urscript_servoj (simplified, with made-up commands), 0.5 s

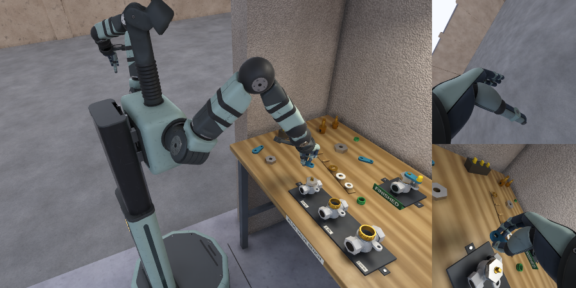R joints 150 21 -18 118 -17 2 -39, 491 -309 117, 2 1 -100, 97 24 2, 16, tips 12 24 104, 20 53 105, 5 53 105, -8 35 47. L joints 167 10 -115 111 -43 -23 -7, 75 630 319, 0 3 -100, -31 -95 -2, 81, tips 13 10 103, 18 -89 104, 3 -89 105, -11 -90 102. Torso joints 718. Base. Camera -192 -861 810, 39 71 -58, 85 -52 -7
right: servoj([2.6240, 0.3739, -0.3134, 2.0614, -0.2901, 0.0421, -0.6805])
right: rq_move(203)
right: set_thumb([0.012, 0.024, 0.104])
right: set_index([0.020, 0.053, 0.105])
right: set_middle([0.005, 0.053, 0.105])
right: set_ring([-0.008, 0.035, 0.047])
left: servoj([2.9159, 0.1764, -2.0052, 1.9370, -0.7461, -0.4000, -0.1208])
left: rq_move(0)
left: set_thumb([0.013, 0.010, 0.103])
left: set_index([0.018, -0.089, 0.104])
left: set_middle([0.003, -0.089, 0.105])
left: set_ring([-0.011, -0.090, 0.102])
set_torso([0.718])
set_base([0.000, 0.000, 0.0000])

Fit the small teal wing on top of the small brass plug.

right: servoj([2.6759, 0.5120, -0.4914, 2.0063, -0.3618, -0.0518, -0.8307])
right: rq_move(249)
right: set_thumb([0.014, 0.038, 0.100])
right: set_index([0.019, 0.045, 0.102])
right: set_middle([0.005, 0.047, 0.102])
left: servoj([2.9137, 0.1760, -2.0034, 1.9377, -0.7455, -0.3989, -0.1195])
set_base([0.000, 0.000, -0.0005])
